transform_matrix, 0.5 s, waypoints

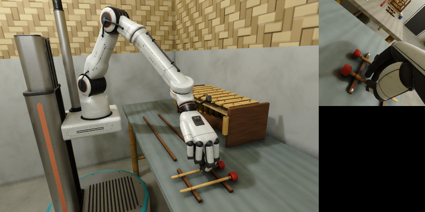R 419 -539 40, 0 0 -100, 1 -100 0, 3, tips 22 57 173, 33 82 177, 8 82 176, -14 57 91, -30 56 83. Base. Camera 111 -1031 434, 28 91 -29, 95 -31 -4
matrix: 1.000 0.009 -0.003 0.419 0.009 -1.000 0.001 -0.539 -0.003 -0.001 -1.000 0.040; gripper: 0.003; thumb: 0.022 0.057 0.173; index: 0.033 0.082 0.177; middle: 0.008 0.082 0.176; ring: -0.014 0.057 0.091; little: -0.030 0.056 0.083
base: 0.000 0.000 0.000

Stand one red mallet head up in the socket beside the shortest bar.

matrix: 1.000 0.009 -0.002 0.420 0.009 -1.000 0.000 -0.538 -0.002 0.000 -1.000 0.027; gripper: 0.019; thumb: 0.021 0.046 0.177; index: 0.034 0.086 0.178; middle: 0.009 0.087 0.177; ring: -0.014 0.057 0.093; little: -0.030 0.056 0.085
